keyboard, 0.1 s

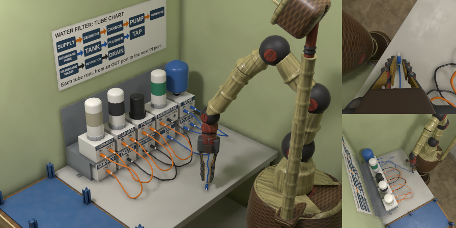R 155 1356 1809, -2 98 -18, -99 0 12, 20. Camera 1418, 0 50 87, 100 0 0

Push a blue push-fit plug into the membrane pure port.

> f9 w2
